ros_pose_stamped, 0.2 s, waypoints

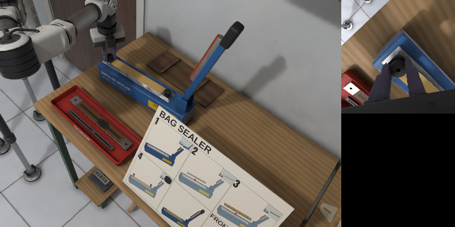R 495 183 914, 0 1 -100, 55 83 1, 23. Base. Camera 1092 -437 1725, -26 53 -81, 83 55 9
pose: {position: {x: 0.4952, y: 0.1830, z: 0.9139}, orientation: {x: -0.288, y: -0.958, z: -0.004, w: 0.001}}
gripper: {position: 0.0232}
base: {forward: 0.0000, left: 0.0000, turn_left: 0.000}

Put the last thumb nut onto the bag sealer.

pose: {position: {x: 0.4962, y: 0.1833, z: 0.9119}, orientation: {x: -0.475, y: -0.880, z: -0.004, w: 0.000}}
gripper: {position: 0.0342}
base: {forward: 0.0001, left: 0.0000, turn_left: 0.000}
